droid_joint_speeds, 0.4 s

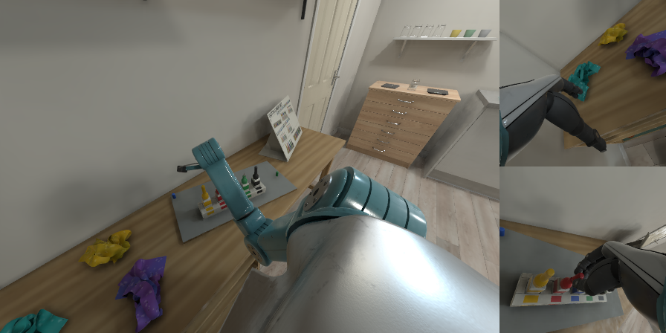R joints 27 10 14 118 -22 -111 31, 456 -425 930, 0 0 -100, 50 -87 0, 5, tips 15 36 124, 24 58 125, 6 54 125. L joints 12 9 -17 144 0 -114 19, 374 179 914, -6 0 -100, -100 0 6, 96, tips 15 12 123, 21 -106 124, 4 -106 125. Torso joints 302. Base. Head -60 38. Camera 113 -75 1370, 39 -68 -61, -87 -50 0

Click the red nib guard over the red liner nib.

[-0.06, -0.02, 0.01, -0.03, 0.00, 0.08, 0.03, 1.00, 0.000, 0.000, 0.000, 0.000, 0.000, 0.000, 0.000, 0.000, 0.000, 0.00, 0.00, 0.00, -0.01, 0.00, 0.00, 0.00, 0.00, 0.000, 0.000, 0.000, 0.000, 0.000, 0.000, 0.000, 0.000, 0.000, 0.000, 0.000, 0.000, 0.000, 0.00, 0.00]
